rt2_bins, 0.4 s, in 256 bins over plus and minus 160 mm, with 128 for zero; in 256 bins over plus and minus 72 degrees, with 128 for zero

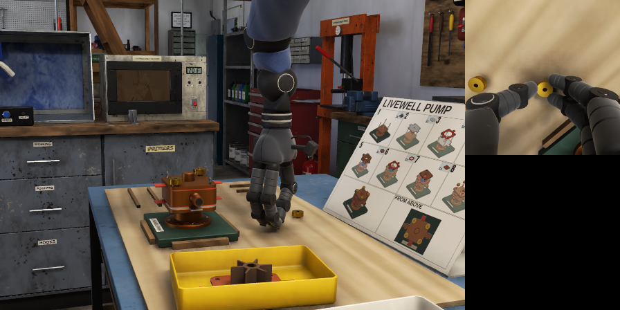R 728 -44 39, 1 0 -100, -89 -45 0, 14, tips 0 -19 176, 15 18 178, -15 19 178. Base. Camera 152 -927 331, 47 87 -16, 88 -47 1

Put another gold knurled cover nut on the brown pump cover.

0 128 128 138 128 128 128 236 128 128 128 128 128 128 128 128 128 128 128 128
